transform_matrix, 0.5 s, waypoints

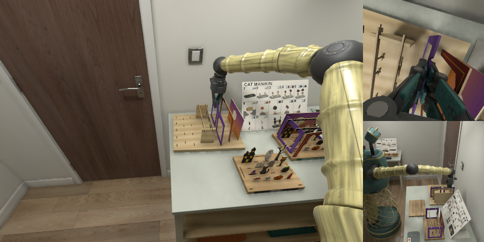R 925 -354 155, 0 0 -100, -12 -99 0, 2. Base. Camera 136 -15 672, 78 -13 -61, -16 -99 0
matrix: 0.993 -0.117 -0.003 0.925 -0.117 -0.993 0.001 -0.354 -0.003 -0.001 -1.000 0.155; gripper: 0.002
base: 0.000 0.000 0.000

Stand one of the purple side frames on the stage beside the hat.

matrix: 0.997 -0.083 -0.001 0.914 -0.083 -0.997 -0.005 -0.354 -0.001 0.005 -1.000 0.340; gripper: 0.000
